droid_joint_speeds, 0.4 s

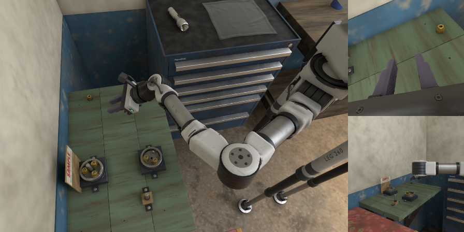R joints -36 91 100 108 146 62 -81, 874 -175 98, 80 -14 -59, -18 -98 0, 32. Torso joints 629. Camera 765 321 786, -15 -51 -85, -98 18 6

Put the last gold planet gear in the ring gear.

[0.56, -0.11, -0.01, -0.79, -0.16, -0.32, 0.34, 0.71, 0.001]
